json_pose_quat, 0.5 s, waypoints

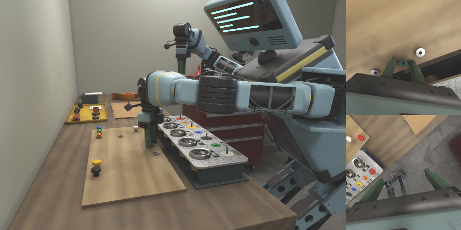R 448 -324 1077, 0 0 -100, -22 -98 0, 110. L 591 68 843, 0 0 -100, -40 -92 0, 38. Base. Camera 544 912 1152, -4 -97 -24, -100 4 0
{"right": {"position": [0.448, -0.324, 1.077], "rotation": [0.001, 0.994, -0.111, 0.001], "gripper": 0.110}, "left": {"position": [0.591, 0.068, 0.843], "rotation": [0.001, 0.979, -0.203, -0.001], "gripper": 0.038}, "base": [0.000, 0.000, 0.000]}

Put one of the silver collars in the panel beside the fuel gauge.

{"left": {"position": [0.590, 0.068, 0.843], "rotation": [0.005, 0.979, -0.203, 0.000], "gripper": 0.000}}
